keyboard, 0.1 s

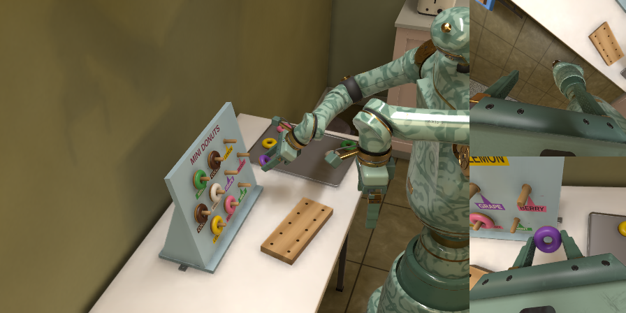R 62 1144 1508, -66 73 17, 14 -10 98, 50. L 252 844 954, 0 100 0, 3 0 100, 110. Base. Camera 1279, -2 60 80, 100 4 0

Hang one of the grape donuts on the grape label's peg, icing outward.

R> a6 r6 s15 e2 j4 x1
